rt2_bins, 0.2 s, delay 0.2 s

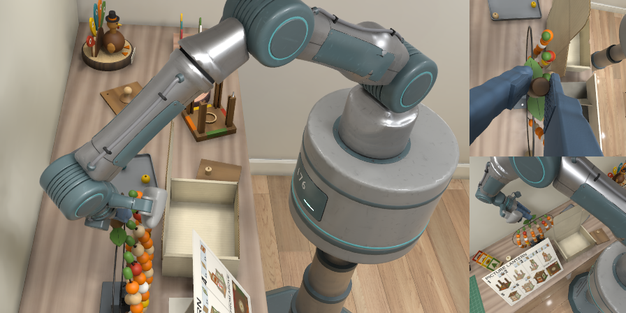R 600 49 351, -36 -41 -84, -84 54 9, 21. Base. Camera 734 757 1218, -32 -64 -70, -93 35 10

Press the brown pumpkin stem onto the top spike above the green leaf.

0 128 128 128 128 128 128 255 128 128 128
